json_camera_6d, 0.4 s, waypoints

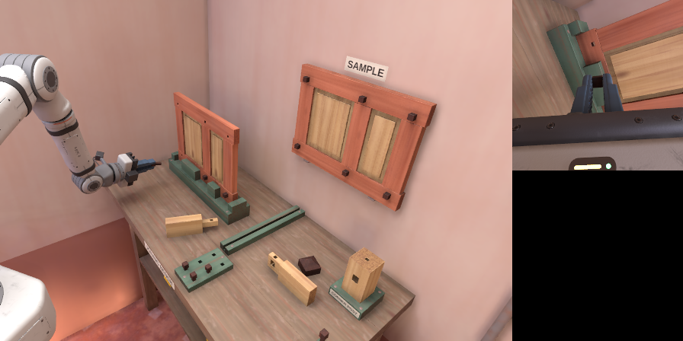R -376 -22 1172, 62 -22 75, 37 -76 -53, 13. Base. Camera 1503, 5 -85 -52
{"arm": {"position": [-0.376, -0.022, 1.172], "rotation": [-0.691, -0.607, 0.392, 0.370, -0.764, -0.529], "gripper": 0.013}, "base": [0.000, 0.000, 0.000]}

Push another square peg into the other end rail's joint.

{"arm": {"position": [-0.344, -0.040, 1.261], "rotation": [-0.835, -0.347, 0.427, 0.082, -0.846, -0.527], "gripper": 0.000}, "base": [0.000, 0.000, 0.000]}
